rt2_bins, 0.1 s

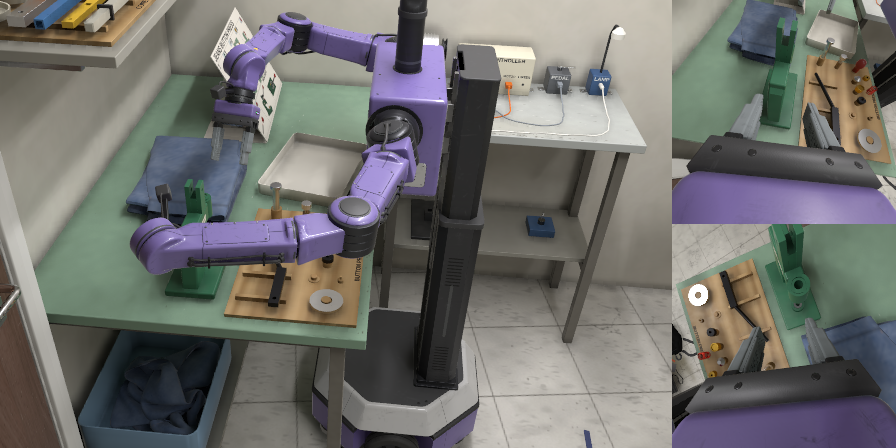R 437 196 220, 9 55 -83, 99 -17 -1, 58. L 463 479 204, 8 -85 -52, -100 -7 -4, 57. Base. Camera 84 1557 1027, 6 -81 -58, -99 -10 3

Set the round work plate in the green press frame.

0 128 128 128 128 128 128 98 128 128 128 128 128 128 99 119 128 134
